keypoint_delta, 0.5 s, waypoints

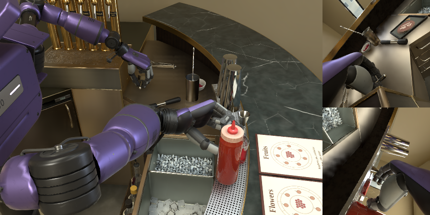R 237 766 818, 83 35 -43, 46 0 89, 79, tips 26 26 218, 41 132 220, 11 130 219, -17 70 115, -37 69 104. L -162 1033 1693, 0 99 12, -100 -1 8, 14, tips 27 -60 218, 42 -101 220, 11 -100 220, -17 -70 116, -37 -68 104. Camera 1926, -2 59 81, 100 3 0

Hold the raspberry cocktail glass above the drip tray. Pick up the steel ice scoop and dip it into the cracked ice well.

R500500500509500517491500483t502532495i499482497m500485496r500501490l501502491 L500500500513501499486500501t502476493i498512496m500510495r500500495l501499495
